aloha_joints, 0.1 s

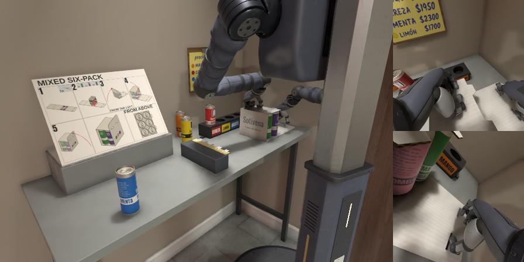R joints -2 25 -2 94 26 -52 -15, 491 -335 818, 4 -13 -99, 96 27 0, 37, tips 15 9 116, 16 79 111, 6 44 74, -10 40 66, -21 39 60. L joints 47 2 -85 89 4 -76 115, 486 -163 937, 13 -45 -88, -96 -28 0, 5, tips 18 -33 106, 18 -62 107, 7 -43 74, -10 -40 66, -21 -39 60. Torso joints 831. Base. Camera -522 622 1254, 86 -38 -33, -41 -91 -3
[0.815, 0.033, -1.481, 1.555, 0.064, -1.333, 2.004, 0.05, 0.018, -0.033, 0.106, 0.018, -0.062, 0.107, 0.007, -0.043, 0.074, -0.010, -0.040, 0.066, -0.021, -0.039, 0.060, -0.041, 0.435, -0.042, 1.636, 0.453, -0.915, -0.264, 0.38, 0.015, 0.009, 0.116, 0.016, 0.079, 0.111, 0.006, 0.044, 0.074, -0.010, 0.040, 0.066, -0.021, 0.039, 0.060, 0.831, 0.000, 0.000, 0.000]

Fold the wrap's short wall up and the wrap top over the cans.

[0.813, 0.030, -1.483, 1.548, 0.064, -1.331, 2.005, 0.06, 0.017, -0.031, 0.107, 0.018, -0.062, 0.108, 0.007, -0.044, 0.074, -0.010, -0.040, 0.066, -0.021, -0.040, 0.060, -0.071, 0.383, 0.016, 1.672, 0.354, -0.940, -0.149, 0.34, 0.016, 0.014, 0.108, 0.016, 0.078, 0.108, 0.006, 0.044, 0.074, -0.010, 0.040, 0.066, -0.021, 0.039, 0.060, 0.831, 0.000, 0.000, 0.000]
